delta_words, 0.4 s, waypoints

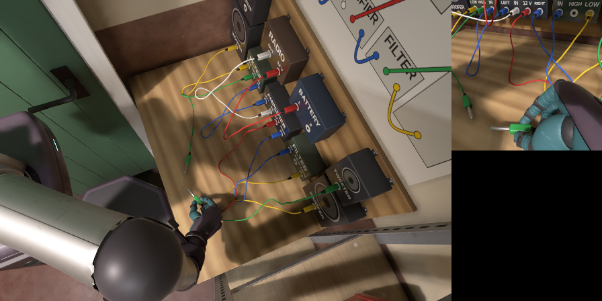R -47 856 113, -32 77 55, 87 0 50, 2, tips 16 34 124, 16 58 125, 7 44 66, -10 40 58, -21 40 53. Base. Camera 892, 4 95 30, 100 -4 0

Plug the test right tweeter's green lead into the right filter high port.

R right 2 up 16 near 3 tipaway 0 close 2t501510497i502490496m500500497r500501498l500500499 B500500500
